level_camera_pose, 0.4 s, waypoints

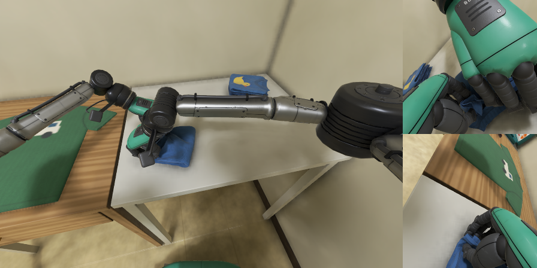R -152 391 267, 12 98 13, -99 10 12, 9, tips 15 40 121, 21 63 124, 4 64 124, -13 63 122, -27 64 110. L -140 389 369, 15 99 6, -99 14 6, 2, tips 17 -43 120, 21 -60 124, 4 -61 124, -13 -60 122, -28 -62 109. Base. Head 0 34. Camera 407, 0 74 68, 100 0 0
R462598317512598513401510512009t500500500i500500500m500500500r500500500l500500500 L465597342515599506401514506002t500500500i500500500m500500500r500500500l500500500 B500500500 E500500

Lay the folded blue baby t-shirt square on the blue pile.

R463598317512598513401511512000t502511496i500489497m500495499r500497499l500498500 L466598342514599506401514506000t501490496i500509498m500505499r500503500l501503500
